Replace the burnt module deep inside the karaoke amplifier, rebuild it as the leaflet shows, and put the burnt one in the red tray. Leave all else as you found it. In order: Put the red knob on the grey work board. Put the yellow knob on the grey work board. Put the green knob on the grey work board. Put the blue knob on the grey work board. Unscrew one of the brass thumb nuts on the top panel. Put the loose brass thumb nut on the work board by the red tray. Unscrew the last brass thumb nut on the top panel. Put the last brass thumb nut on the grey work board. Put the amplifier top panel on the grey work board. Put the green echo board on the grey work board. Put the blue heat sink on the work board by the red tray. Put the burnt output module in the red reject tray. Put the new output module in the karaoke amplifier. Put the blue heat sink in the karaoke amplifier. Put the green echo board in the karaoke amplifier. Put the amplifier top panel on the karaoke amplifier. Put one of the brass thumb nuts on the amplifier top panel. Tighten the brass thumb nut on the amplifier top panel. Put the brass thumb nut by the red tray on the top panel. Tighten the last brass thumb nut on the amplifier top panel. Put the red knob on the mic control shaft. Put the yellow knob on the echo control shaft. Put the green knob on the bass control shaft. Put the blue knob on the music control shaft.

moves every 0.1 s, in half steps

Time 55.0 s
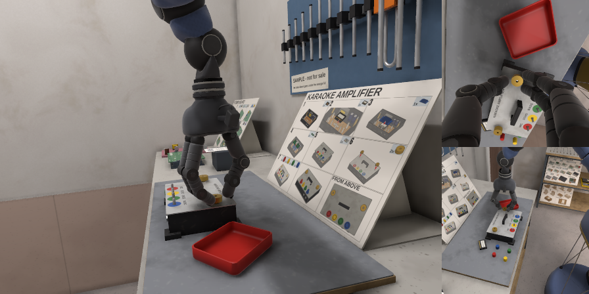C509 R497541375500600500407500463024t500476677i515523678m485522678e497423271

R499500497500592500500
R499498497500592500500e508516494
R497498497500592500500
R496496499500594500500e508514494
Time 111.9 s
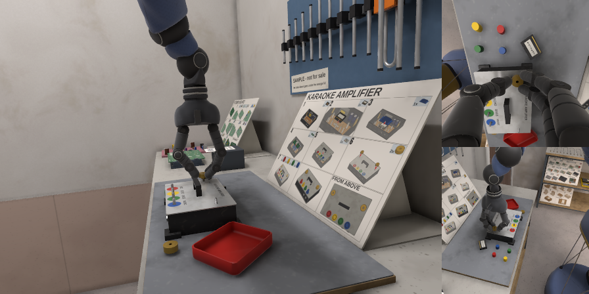C509 R487540416499600500599501510013t500482677i515518678m485517678e474397319

hold
R498490499
R498484499
R499478502500506500500
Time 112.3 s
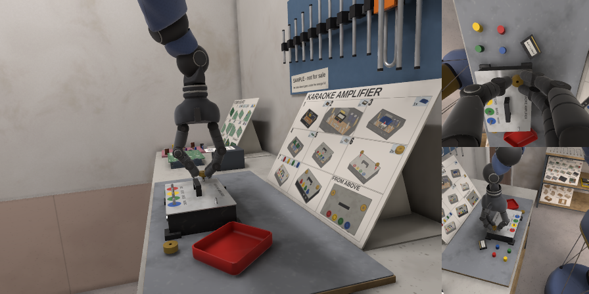C509 R487539416499600500600501510012t500483677i515518678m485517678e474397318

R503474505500518500500
R516478516500542500500
R530486524498568499500
R533496527498580499500e549552509
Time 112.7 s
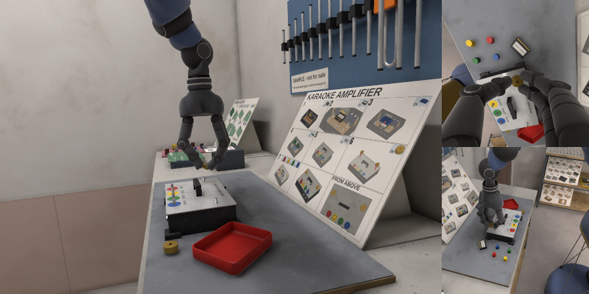C509 R491534419499600500598501478012t500483677i515518678m485517678e476399319

R531500527500584500500e555558507
R531500522501584498500
R524500522499584497500
R522502524500584500500
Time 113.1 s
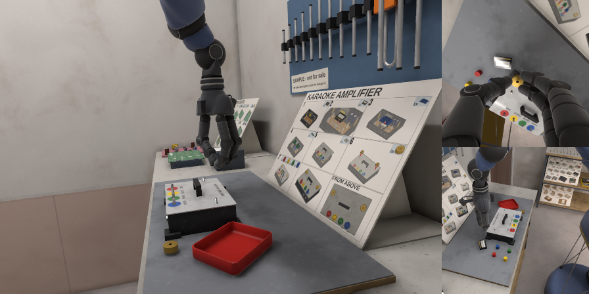C509 R499535424500600500564500424012t500483677i515518678m485517678e485409320

R524504522500584500500
R525506520501584498500
R525508520499584497500e522536517
R523510520498584499500e521536519
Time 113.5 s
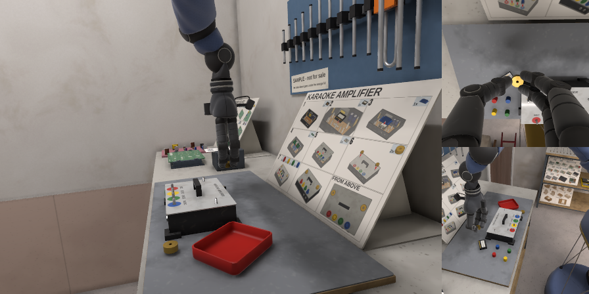C509 R505537429500600500505500400012t500483677i515518678m485517678e491417323

R521512519500584500500e524540518
R522516517500584500500
R520520517500584500500e517536520
R518524516501584498500e514532521
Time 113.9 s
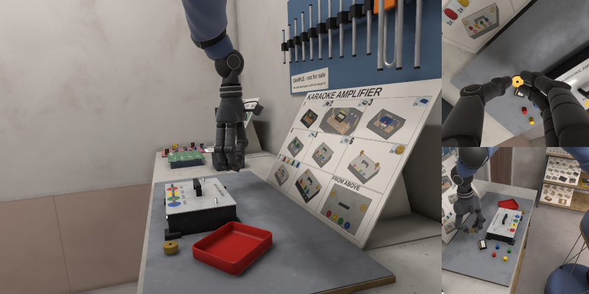C509 R510541432499600500443500418012t500483677i515518678m485517678e495425327

R514528515499582497500e521542519
R511536512498582499500e527552515
R508542509500576500500e526554510
R505534504501554498500
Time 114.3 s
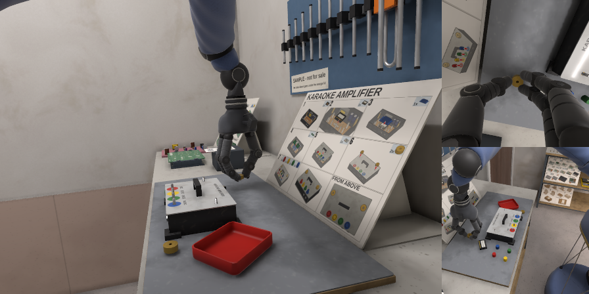C509 R513549435500600500406500466012t500483677i515518678m485517678e500435330

R499522502501528498500
R496514501501512498500
R496510501
hold
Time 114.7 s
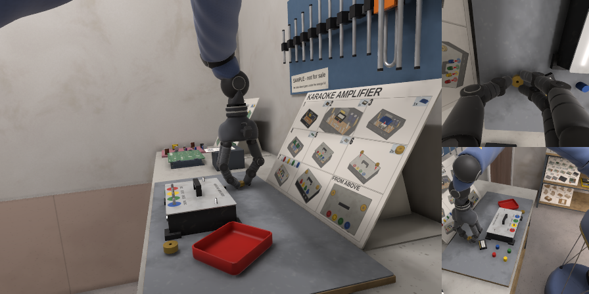C509 R513554435501600500402501480012t500483677i515518678m485517678e502438330

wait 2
R498498499
R498500499
hold
R497500501
hold
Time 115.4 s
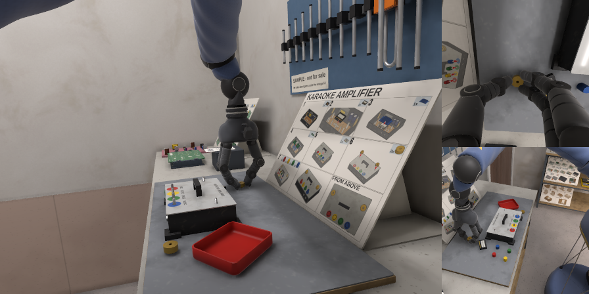C509 R513554435501600500402501479012t500483676i515518678m485517678e502438330

hold
R497498501t500504499i500497499m500497499
Rt500499500i500499500m500499500
Rt500498500i500501500m500501500
Rt500497500i500503500m500503500
Rt500497500i500504500m500504500
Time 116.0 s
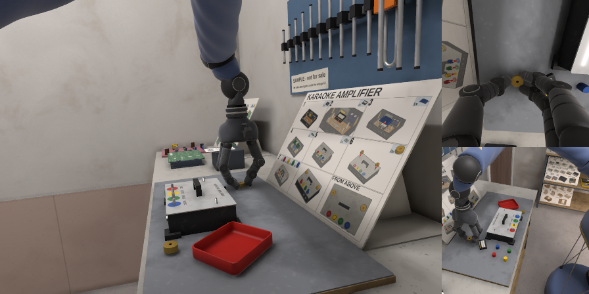C509 R513554435501600500402501479015t500481677i515519678m485518678e502438330

R498496499t500496500i500504500m500504500
R498486499t500496500m500504500
R497474501t500499500i500498500m500499500
R494456498
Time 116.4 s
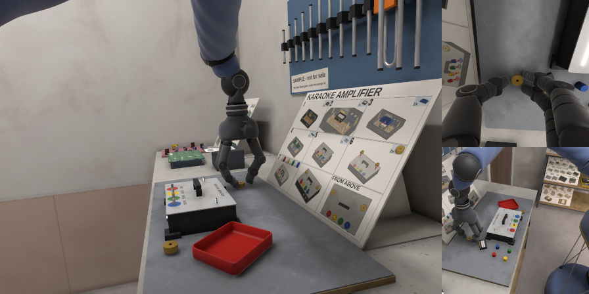C509 R514551435501600500402501479023t500477677i515523678m485522678e501437329

R488444490t500501500m500498500e480456491
R477436472e470434476
R467434452e479442454
R455444436499500502500e493462435
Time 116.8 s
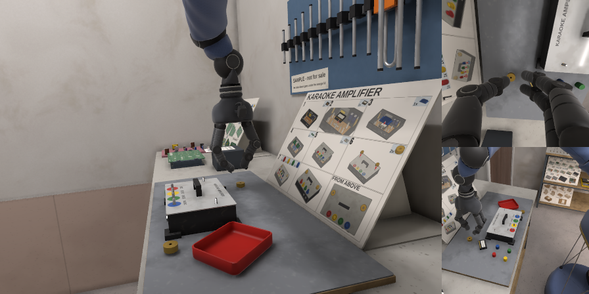C509 R509538429501600500402501479020t500478676i515520678m485520678e496425322

R449460423e498474426
R446474420
R442480419
R444488419
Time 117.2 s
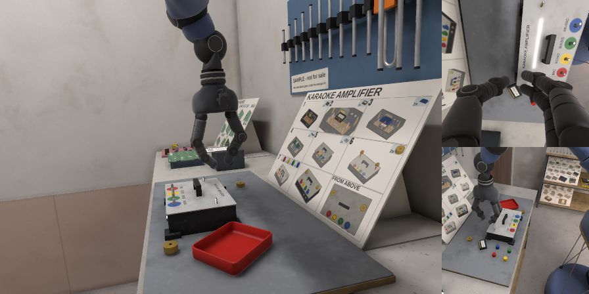C509 R499533414501600501402501479020t500478676i515520678m485520678e496420304

R446494424e501496431
R453498435
R462502448
R475510467
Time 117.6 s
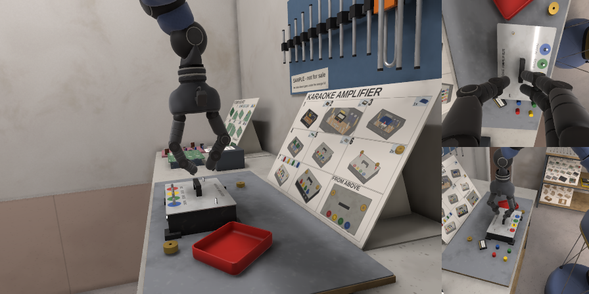C509 R488532397501600501402501479020t500478676i515520678m485520678e496419290

R486514483
R493508496
hold
hold
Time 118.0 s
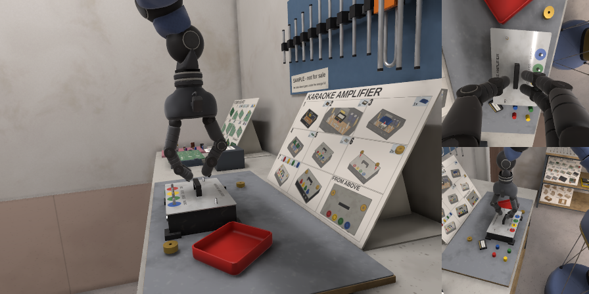C509 R486534394500600500402500479020t500478676i515520678m485520678e497420289

hold
hold
R497506501
R496512501
R496518501
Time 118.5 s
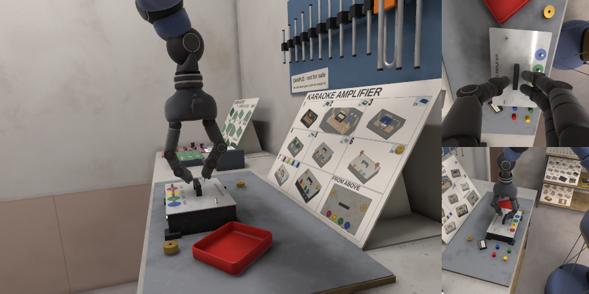C509 R486535394500600500402500479020t500478676i515520678m485520678e498421289

R498522499
R498518499
R497512501t500504500i500496500m500496500
Rt500505500m500495500e502500501
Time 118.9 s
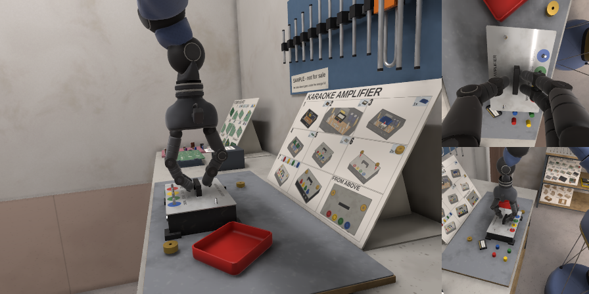C509 R486540394500600500402500479019t500479676i515520678m485520678e499424290

R497500501t500505500i500495500m500495500
Rt500505500i500495500m500495500
R498500499t500505500i500495500m500495500
Rt500503499i500498499m500497499
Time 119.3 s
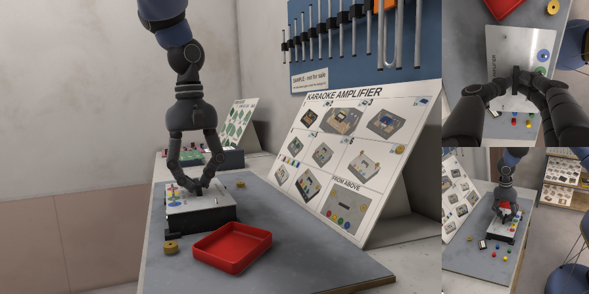C509 R486540394500600500402500479009t500484677i515515679m485515679e499423290

Rt500511495i500491496m500490496
Rt500520490i500484493m500484493
Rt500522488i500482492m500482491
R497496501t500522489i500482492m500481492
R497490501
